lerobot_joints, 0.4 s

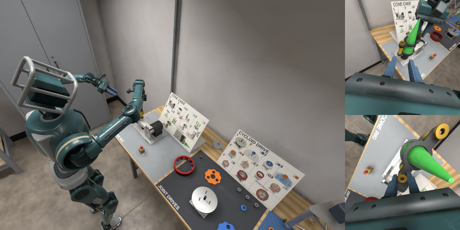R joints 100 -4 -99 48 -74 89 -88, 551 40 243, -2 2 -100, 65 76 0, 25. L joints 64 85 -58 124 -80 42 -11, 458 246 302, 57 -58 -58, -72 -70 -1, 32. Torso joints 484. Base. Camera 34 -837 1088, 52 53 -67, 75 -66 5
{"right_j1.pos": 100.0, "right_j2.pos": -4.1, "right_j3.pos": -99.2, "right_j4.pos": 48.4, "right_j5.pos": -74.4, "right_j6.pos": 89.3, "right_j7.pos": -87.9, "right_grip.pos": 22, "left_j1.pos": 63.8, "left_j2.pos": 85.4, "left_j3.pos": -58.2, "left_j4.pos": 124.3, "left_j5.pos": -79.8, "left_j6.pos": 41.5, "left_j7.pos": -11.1, "left_grip.pos": 29, "t1.pos": 484.5, "forward.pos": 0.0, "left.pos": 0.0, "turn_left.pos": 0.0}

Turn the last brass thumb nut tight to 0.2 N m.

{"right_j1.pos": 100.9, "right_j2.pos": -4.4, "right_j3.pos": -101.1, "right_j4.pos": 48.4, "right_j5.pos": -72.6, "right_j6.pos": 88.5, "right_j7.pos": -45.6, "right_grip.pos": 15, "left_j1.pos": 63.8, "left_j2.pos": 85.4, "left_j3.pos": -58.2, "left_j4.pos": 124.2, "left_j5.pos": -79.7, "left_j6.pos": 41.5, "left_j7.pos": -11.2, "left_grip.pos": 29, "t1.pos": 484.5, "forward.pos": 0.0, "left.pos": 0.0, "turn_left.pos": 0.0}
